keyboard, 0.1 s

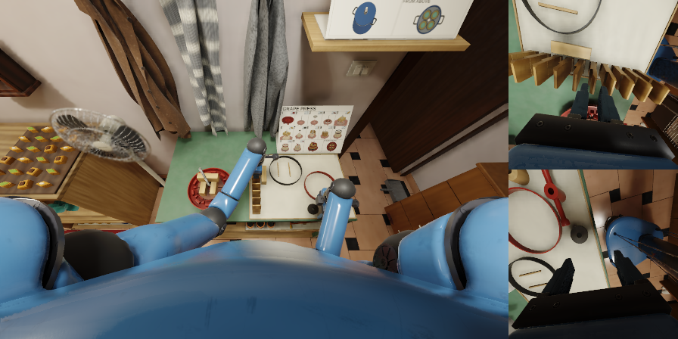R 300 759 225, 0 100 0, -6 0 -100, 74. L 9 757 399, 0 100 0, 0 0 -100, 21. Base. Head 0 61. Camera 936, 0 87 49, 100 0 0

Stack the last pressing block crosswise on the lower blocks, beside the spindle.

L> d1 f11 q1
